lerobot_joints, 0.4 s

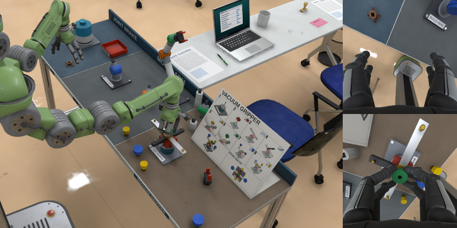R joints -4 40 27 34 136 126 -72, 666 -155 135, 0 0 -100, -85 -53 0, 15, tips 21 -14 146, 18 18 146, -18 14 145, -18 -17 146. L joints 38 -8 87 33 125 142 -152, 439 476 185, 3 0 -100, 53 -85 1, 126, tips 18 74 147, 18 -74 147, -18 -74 147, -18 74 147. Torso joints 739. Base. Camera -1 -1156 1400, 40 60 -70, 87 -50 7
{"right_j1.pos": -4.2, "right_j2.pos": 40.3, "right_j3.pos": 27.1, "right_j4.pos": 33.6, "right_j5.pos": 135.6, "right_j6.pos": 125.7, "right_j7.pos": -72.3, "right_grip.pos": 12, "right_thumb_x.pos": 20.6, "right_thumb_y.pos": -13.7, "right_thumb_z.pos": 145.7, "right_index_x.pos": 18.4, "right_index_y.pos": 17.8, "right_index_z.pos": 145.7, "right_middle_x.pos": -18.4, "right_middle_y.pos": 13.6, "right_middle_z.pos": 145.4, "right_ring_x.pos": -18.4, "right_ring_y.pos": -16.6, "right_ring_z.pos": 146.1, "left_j1.pos": 38.4, "left_j2.pos": -7.9, "left_j3.pos": 86.6, "left_j4.pos": 32.6, "left_j5.pos": 125.5, "left_j6.pos": 142.1, "left_j7.pos": -151.8, "left_grip.pos": 100, "left_thumb_x.pos": 18.4, "left_thumb_y.pos": 74.0, "left_thumb_z.pos": 146.6, "left_index_x.pos": 18.4, "left_index_y.pos": -74.1, "left_index_z.pos": 146.5, "left_middle_x.pos": -18.4, "left_middle_y.pos": -74.1, "left_middle_z.pos": 146.5, "left_ring_x.pos": -18.4, "left_ring_y.pos": 74.1, "left_ring_z.pos": 146.5, "t1.pos": 739.0, "forward.pos": 0.0, "left.pos": 0.0, "turn_left.pos": 0.0}

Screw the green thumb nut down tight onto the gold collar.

{"right_j1.pos": -4.5, "right_j2.pos": 39.0, "right_j3.pos": 29.1, "right_j4.pos": 33.0, "right_j5.pos": 135.3, "right_j6.pos": 126.1, "right_j7.pos": -80.0, "right_grip.pos": 37, "right_thumb_x.pos": 18.3, "right_thumb_y.pos": -33.2, "right_thumb_z.pos": 145.7, "right_index_x.pos": 18.4, "right_index_y.pos": 32.5, "right_index_z.pos": 145.7, "right_middle_x.pos": -18.4, "right_middle_y.pos": 33.2, "right_middle_z.pos": 145.8, "right_ring_x.pos": -18.4, "right_ring_y.pos": -30.3, "right_ring_z.pos": 146.1, "left_j1.pos": 38.4, "left_j2.pos": -7.9, "left_j3.pos": 86.6, "left_j4.pos": 32.6, "left_j5.pos": 125.5, "left_j6.pos": 142.1, "left_j7.pos": -151.7, "left_grip.pos": 100, "left_thumb_x.pos": 18.4, "left_thumb_y.pos": 74.0, "left_thumb_z.pos": 146.6, "left_index_x.pos": 18.4, "left_index_y.pos": -74.1, "left_index_z.pos": 146.5, "left_middle_x.pos": -18.4, "left_middle_y.pos": -74.1, "left_middle_z.pos": 146.5, "left_ring_x.pos": -18.4, "left_ring_y.pos": 74.1, "left_ring_z.pos": 146.5, "t1.pos": 739.0, "forward.pos": 0.2, "left.pos": 0.0, "turn_left.pos": 0.0}
